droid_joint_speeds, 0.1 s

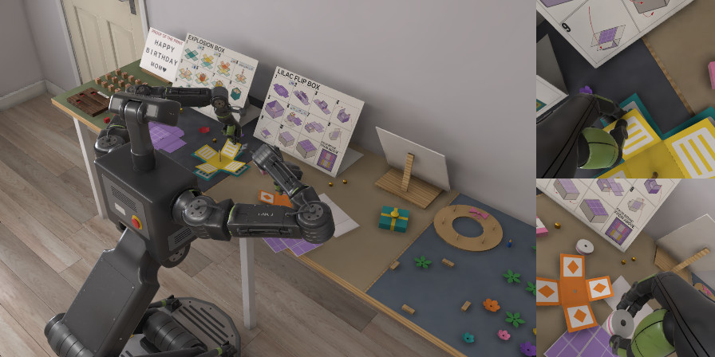R joints 111 64 -97 137 69 -81 76, 399 -206 145, 1 1 -100, 100 -1 1, 28, tips 15 25 124, 24 69 125, 6 68 125, -10 43 56, -22 42 51. L joints 92 41 -95 85 83 -79 53, 533 207 44, -41 -6 -91, -90 -11 42, 0, tips 23 -70 106, 25 -76 126, 7 -74 127, -10 -40 66, -22 -39 60. Torso joints 293. Base. Camera -671 -1135 1340, 56 53 -63, 68 -73 -1

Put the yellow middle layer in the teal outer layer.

[0.00, 0.00, 0.00, 0.00, 0.00, 0.00, 0.00, 0.87, 0.000, 0.000, 0.000, 0.000, 0.000, 0.000, 0.000, 0.000, 0.000, 0.000, 0.000, 0.000, 0.000, 0.000, 0.000, 0.01, 0.00, -0.01, 0.00, 0.00, 0.01, 0.00, 1.00, 0.000, 0.000, 0.000, 0.000, 0.000, 0.000, 0.000, 0.000, 0.000, 0.000, 0.000, 0.000, 0.000, 0.000, 0.000, 0.000, 0.000, 0.000, 0.00]
